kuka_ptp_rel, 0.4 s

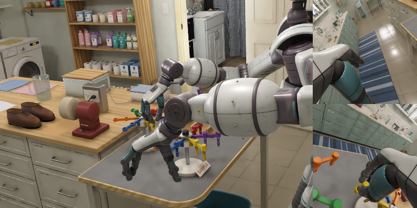R joints 54 38 -45 107 52 -72 5, 686 -93 209, 5 -2 -100, 73 69 3, 10, tips 22 42 153, 33 70 154, 9 74 154. L joints 84 113 -80 123 84 -46 15, 423 601 335, 0 0 -100, -100 0 0, 119, tips 21 14 152, 30 -130 154, 6 -130 154. Torso joints 554. Base. Camera 2 1582 952, 35 -87 -35, -94 -33 -9

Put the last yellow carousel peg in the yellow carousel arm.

R: PTP_REL {A1 -1.03, A2 -0.14, A3 -0.40, A4 -0.79, A5 -0.75, A6 1.37, A7 -0.52}
R: GRIP(0.0)
L: PTP_REL {A1 -0.02, A2 -0.06, A3 -0.03, A4 -0.08, A5 0.01, A6 0.01, A7 -0.02}
